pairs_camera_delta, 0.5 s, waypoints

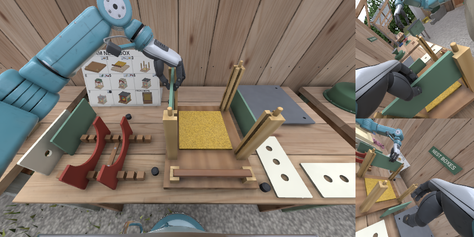R 401 -67 228, -14 50 86, -55 -76 35, 51, tips 15 14 124, 24 79 126, 6 80 125. L -20 -109 403, 8 66 74, -100 5 6, 3, tips 16 -39 123, 24 -57 125, 7 -57 124. Base. Head 0 48. Camera 495, 0 -67 -74

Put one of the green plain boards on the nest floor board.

R: position x=+0 y=+0 z=+0 grip=+1 thumb thumb_x=+0 thumb_y=-1 thumb_z=+0 index index_x=+0 index_y=+0 index_z=+0 middle middle_x=+0 middle_y=+0 middle_z=+0 | L: position x=+0 y=+60 z=+66 grip=-3 thumb thumb_x=+3 thumb_y=-19 thumb_z=-8 index index_x=-2 index_y=+11 index_z=-4 middle middle_x=-1 middle_y=+11 middle_z=-6 | base forward=+0 left=+0 turn_left=+0.0
